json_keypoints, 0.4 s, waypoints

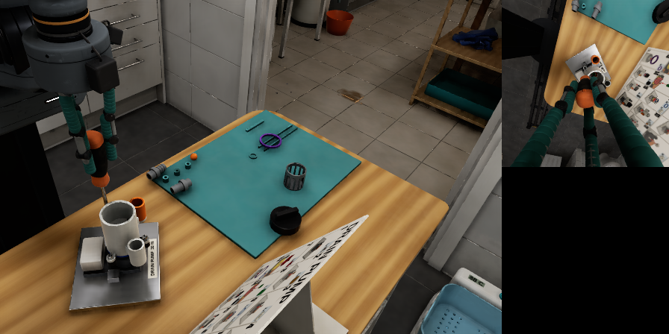R 394 51 244, 1 2 -100, 41 91 2, 31. Base. Camera 880 -180 672, -47 60 -65, 74 67 8
{"arm": {"points": [392.6, 48.7, 364.0, 383.3, 28.0, 243.4, 404.1, 74.3, 244.5]}, "base": [0.0, 0.0, 0.000]}

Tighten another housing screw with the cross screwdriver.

{"arm": {"points": [396.9, 49.6, 364.0, 405.1, 34.9, 243.6, 386.6, 68.4, 244.3]}}
